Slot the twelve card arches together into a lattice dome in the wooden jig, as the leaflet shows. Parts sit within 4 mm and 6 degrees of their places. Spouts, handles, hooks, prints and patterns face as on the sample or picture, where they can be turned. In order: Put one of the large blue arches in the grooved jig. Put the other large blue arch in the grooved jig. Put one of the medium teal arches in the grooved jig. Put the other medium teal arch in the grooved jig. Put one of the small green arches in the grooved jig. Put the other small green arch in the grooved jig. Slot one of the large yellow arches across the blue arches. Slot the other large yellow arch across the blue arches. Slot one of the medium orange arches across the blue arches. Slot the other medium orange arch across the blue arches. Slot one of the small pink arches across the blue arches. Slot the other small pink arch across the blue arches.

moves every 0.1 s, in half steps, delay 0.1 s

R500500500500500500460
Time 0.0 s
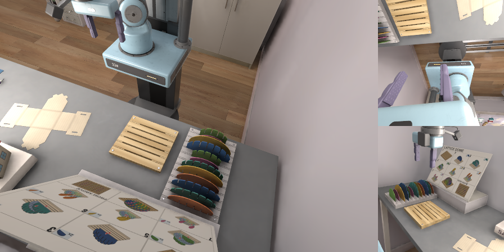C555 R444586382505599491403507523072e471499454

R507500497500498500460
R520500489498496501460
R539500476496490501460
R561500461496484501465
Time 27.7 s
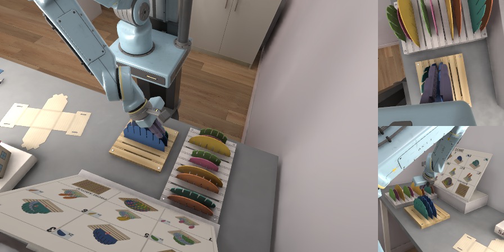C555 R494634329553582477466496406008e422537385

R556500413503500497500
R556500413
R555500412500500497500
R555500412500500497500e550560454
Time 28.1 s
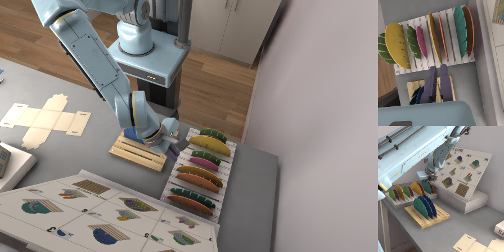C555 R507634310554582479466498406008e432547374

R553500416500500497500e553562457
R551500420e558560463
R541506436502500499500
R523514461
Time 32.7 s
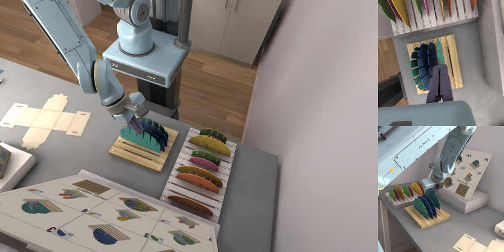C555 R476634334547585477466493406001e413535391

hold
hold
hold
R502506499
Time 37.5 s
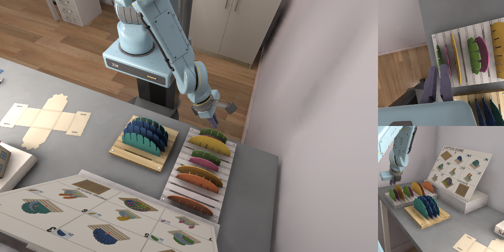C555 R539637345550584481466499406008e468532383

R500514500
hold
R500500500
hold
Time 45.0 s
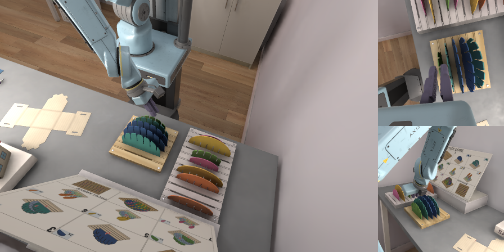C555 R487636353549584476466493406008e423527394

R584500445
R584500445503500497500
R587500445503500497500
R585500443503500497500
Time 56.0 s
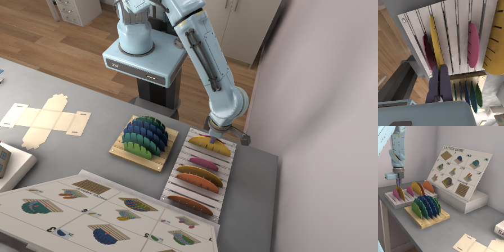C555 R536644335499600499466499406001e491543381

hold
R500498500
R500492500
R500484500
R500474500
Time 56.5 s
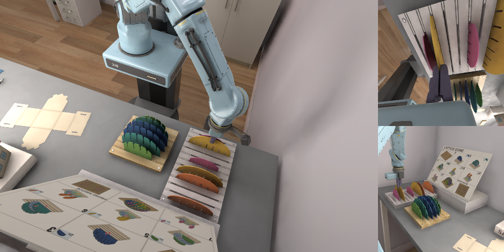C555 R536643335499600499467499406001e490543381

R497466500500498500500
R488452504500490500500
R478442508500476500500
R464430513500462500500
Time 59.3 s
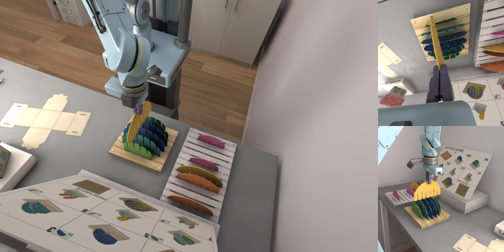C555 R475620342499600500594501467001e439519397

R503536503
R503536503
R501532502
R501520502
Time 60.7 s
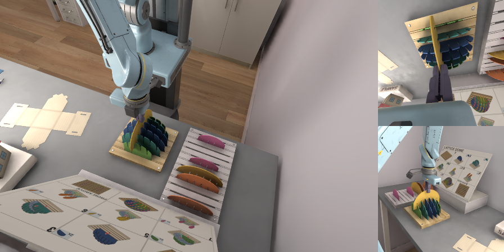C555 R475631343499600500594501467001e440524391

R500514500
R499514498
R500512497e495510491
R500512497
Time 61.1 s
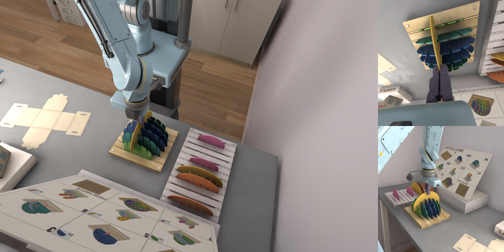C555 R475634343499600500594501467001e441525390

R499512496
R499514496
R500514497
R499514498
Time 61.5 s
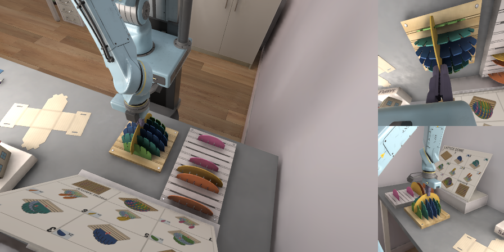C555 R475636343499600500594501467001e440527388

R499512498
R499512498
R500512500
R500512500
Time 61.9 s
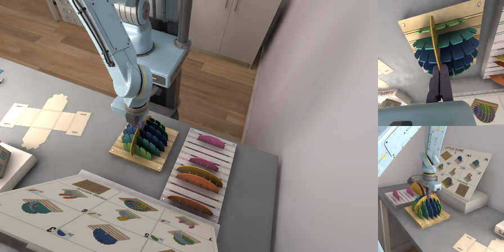C555 R475639342499600500594501467001e440529386

R500512500
R500512500
R500508500
R500504500
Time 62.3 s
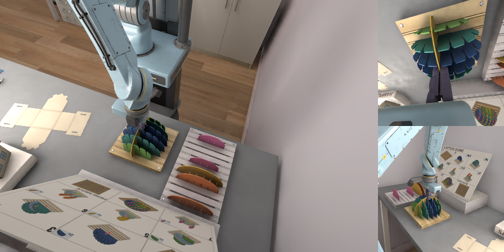C555 R474641342499600500594501467001e441530385

hold
hold
hold
hold
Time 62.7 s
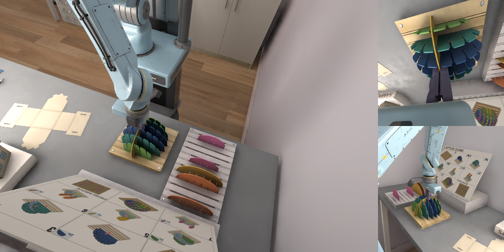C555 R475642342499600500594501467001e441530385

hold
R500500500
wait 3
R500500500500500500510
R500500500500500500503
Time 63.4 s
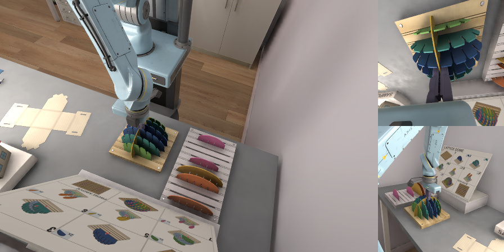C555 R475642342499600500594501467001e441530385

hold
R502496499
R504490499
R504480499
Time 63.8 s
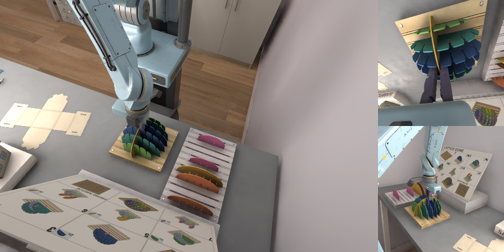C555 R475641342499600500594501467008e441530385

R505474496500504500500
R514472489500512500500
R530478480500520500500
R550488467500536500500
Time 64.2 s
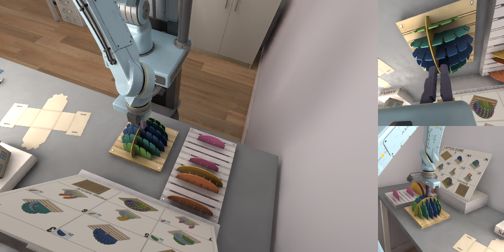C555 R477635341499600500592501461008e442528387

R563498457500548500500
R564500455500554500500
R561500458500556500500
R555500460500556500500e546524478
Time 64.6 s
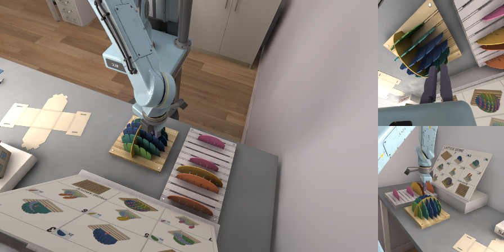C555 R490635331499600500572501431008e452531383

R554500461500556500500e545526479
R552500463500558500500e549526484
R555500463500558500500e551528484
R555500463499556498500
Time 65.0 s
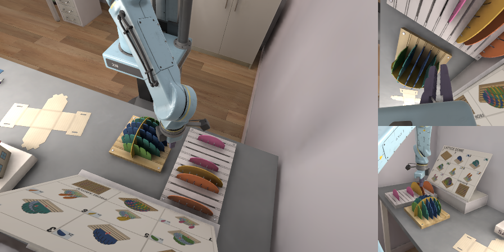C555 R502635323498600500536501407008e463536378

R555502460497556500500
R560500459498556501500
R563500457500556500500
R563504457500550500500
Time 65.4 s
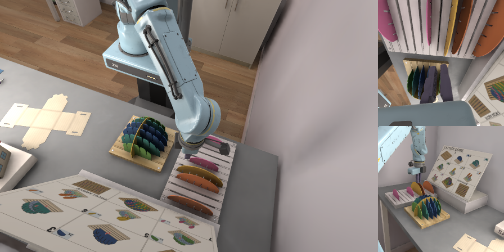C555 R515634314498600500494500400008e475544375

R558508461500542500500
R540516473499526498500
R519518485499512498500
R505512493
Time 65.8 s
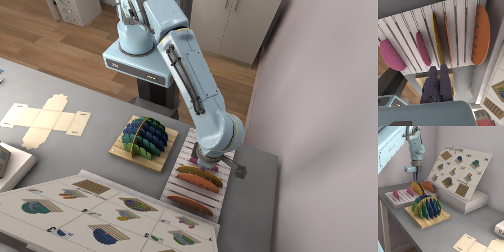C555 R525637307498600500467499405008e487555372

hold
R500500500498500501500
hold
R500500500500500500500
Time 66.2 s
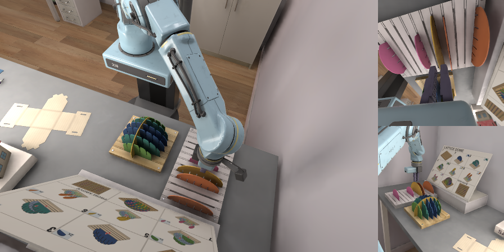C555 R526638306498600499466499406008e488556372

R498504501
R498516501
R501524502
R500522500
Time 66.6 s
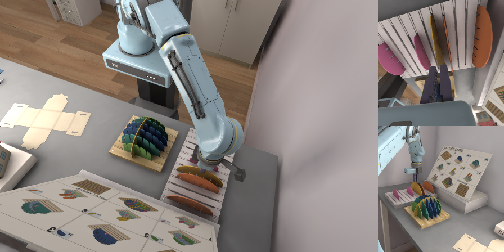C555 R526640307498600499466499406008e488557371

R500516500
R500510500
R500508500
hold
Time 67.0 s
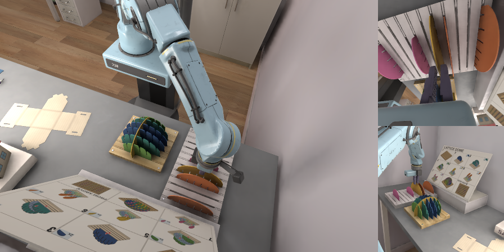C555 R526643307498600499466499406008e488559371

R500504500500500500492
hold
hold
hold
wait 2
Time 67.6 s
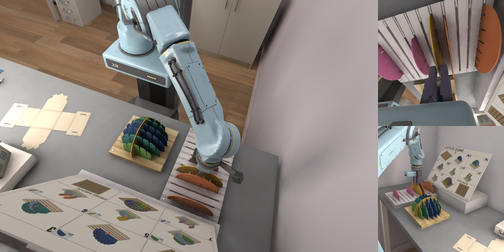C555 R526644307498600499467499406008e488559371

hold
hold
hold
hold
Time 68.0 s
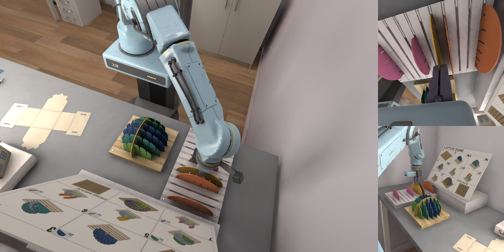C555 R526644307498600499466499406001e488559371

R500498500
R500490500
R500482500
R500474500e491488502
R496466501500496500500
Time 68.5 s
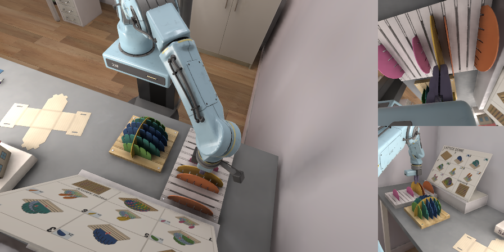C555 R526642307498600499466499406001e488558371

R479452506500484500500
R463442515500468500500
R445440519500452500500
R435444522500442500500
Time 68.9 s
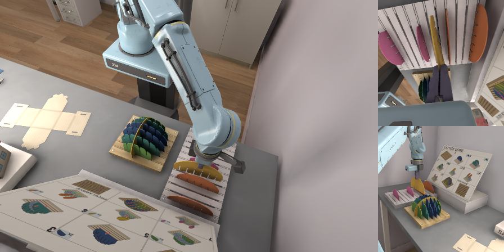C555 R522632308499600499478499402001e483550373

R436448526502438499500
R439452529501436502500
R441460529501436502500
R442466534501438502500
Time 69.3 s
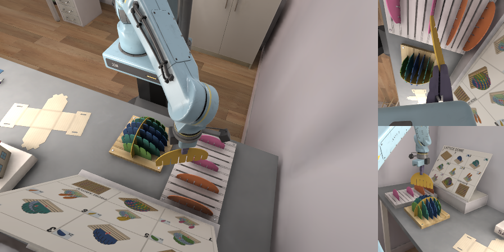C555 R508621314499600499524499403001e470537379

R442474539500438500500e440460531
R444480548500436500500e440462534
R443486557500436500500e442460539
R442492562501438502500e446460541
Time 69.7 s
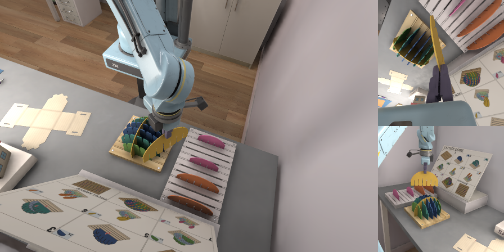C555 R495615322499600499566500425001e457528385

R442498568501442502500
R445502565500450500500
R461508547500468500500
R477514526502484499500
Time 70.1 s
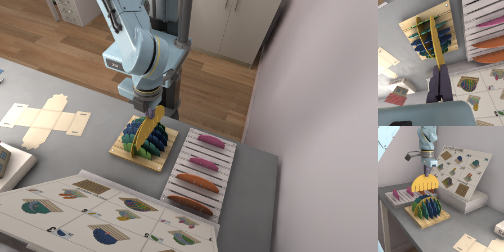C555 R483614337499600499591501459001e446520395

R492510509
hold
hold
hold
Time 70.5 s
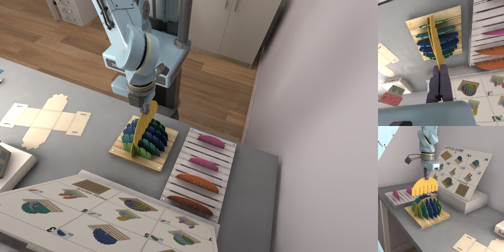C555 R480616340500600500594500466001e444519397

R500510500500500503500
R500520500501500504500
R500528500
R500532500
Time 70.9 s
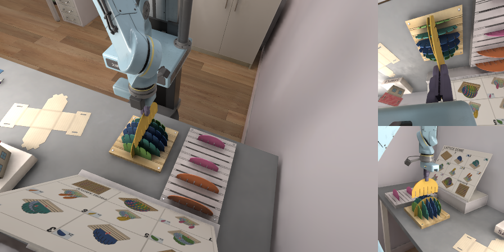C555 R480618340498600500594502466001e445519396

R500534500
R500536500
R500536500
R500534500
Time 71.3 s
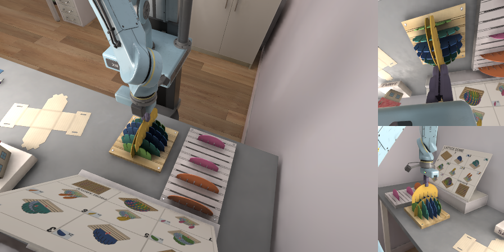C555 R480626340498600500594502466001e445522392

R500536500
R500536500
R500534500
R500534500
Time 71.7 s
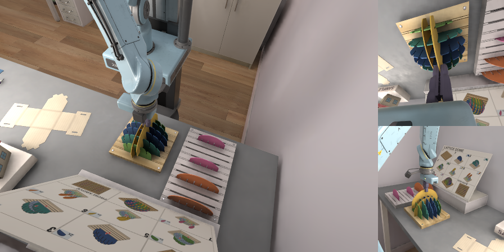C555 R480633340498600501594502466001e446526388

R500534500e498520481
R500534500
R500526500
R500516500
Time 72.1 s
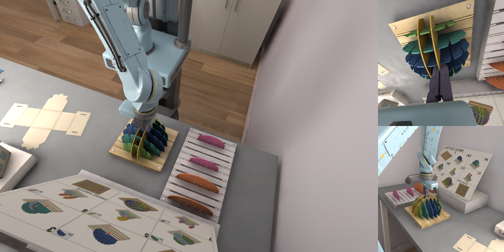C555 R480640340498600500594502466001e446530384

hold
hold
hold
R500500500
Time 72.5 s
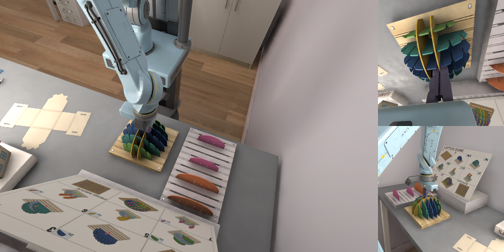C555 R480641340498600500594502466001e447531384

hold
hold
hold
R500500500500500500510
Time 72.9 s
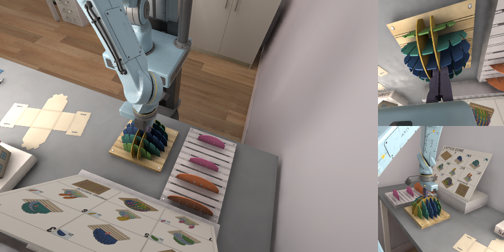C555 R480641340498600500594502466001e447531384

R500500500500500500503
hold
R502498499
R504494499
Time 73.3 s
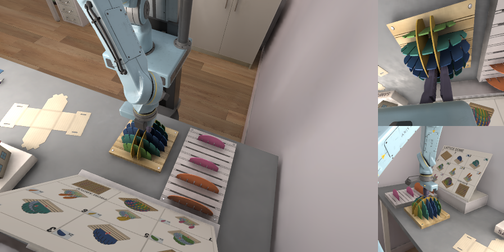C555 R480641340498600500594502466008e447531384

R503484500
R502474499
R511472488500510500500
R528476474500522500500
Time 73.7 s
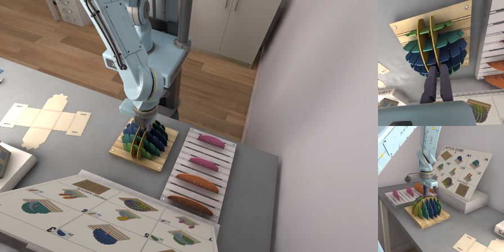C555 R481637340498600500594502465008e447529385

R547484459500538500500
R558494448500554500500
R563500444500562500500
R558502448497564500500
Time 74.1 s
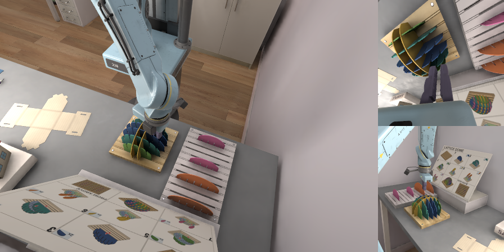C555 R491635330498600501577502437008e454531382

R553500451497564500500e548532477
R553500451499564498500
R552502453499562498500
R553500454500564500500
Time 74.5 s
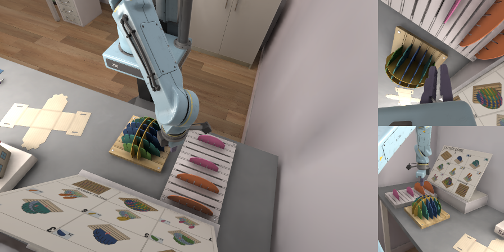C555 R503635319498600500539501408008e465538377

R553500451500564500500
R555502447497564500500
R560506446497558500500
R563510444499554498500
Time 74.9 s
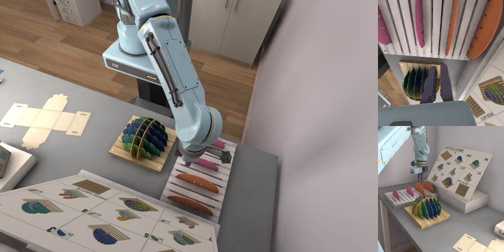C555 R515635308498600500492500400008e478548373

R546520458500540500500
R525528477500522500500
R509520492497508500500
hold
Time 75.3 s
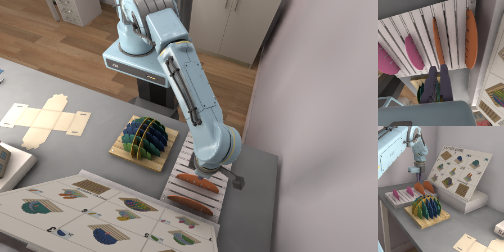C555 R524639301498600500467499406008e488561370

R500500500500500500500
hold
hold
R498512501
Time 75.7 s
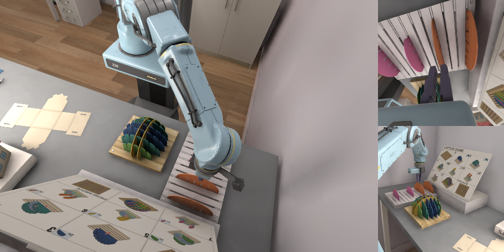C555 R524640301498600500466499406008e489562369

R497524500
R499526498
R500516500
R501510502499500498500
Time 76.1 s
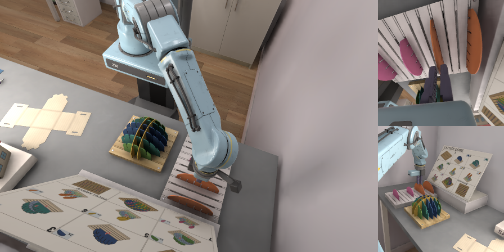C555 R524644301498600500467499406008e489564369

R501508502
R500506500
R500504500500500500492
hold
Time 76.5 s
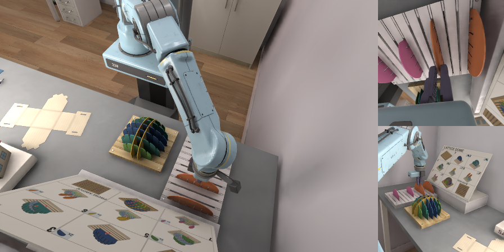C555 R524645301499600499467499406008e489564368

hold
hold
hold
R500492500
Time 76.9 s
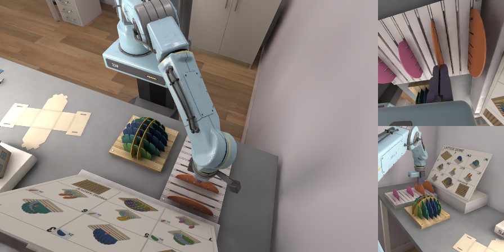C555 R524646301499600499466499406001e489564368

R500484500
R498474501
R496466501500498500500e490482503
R482456507500488500500e478466505
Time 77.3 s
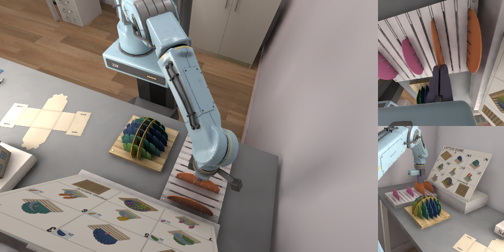C555 R524641301499600499467499406001e488563369

R465450511500478500500e468450511
R444448520500464500500e450438515
R428448525501452502500
R423450529501446502500
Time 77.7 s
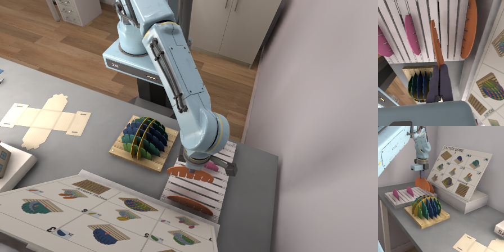C555 R514631304499600499487499401001e481552371

R427454531500444500500
R430462534500442500500
R432466540501440502500
R436472545501440502500
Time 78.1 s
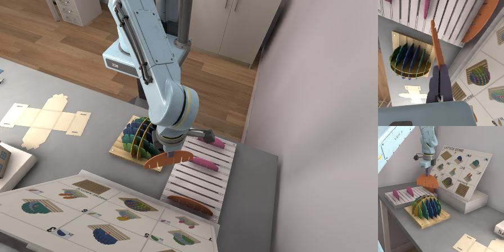C555 R498621312499600499530499405001e467538378

R439478549500442500500
R439484558500442500500
R441490564501442502500e442460542
R443496569501444502500
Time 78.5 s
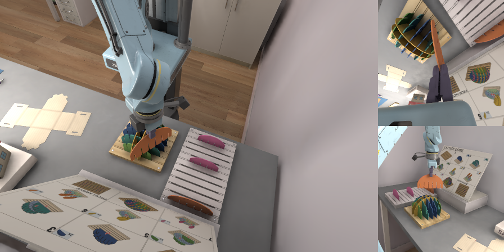C555 R485617323499600499568500427001e454527386

R441498574500444500500
R446498573500452500500
R451502566501462502500
R465508546503476500500
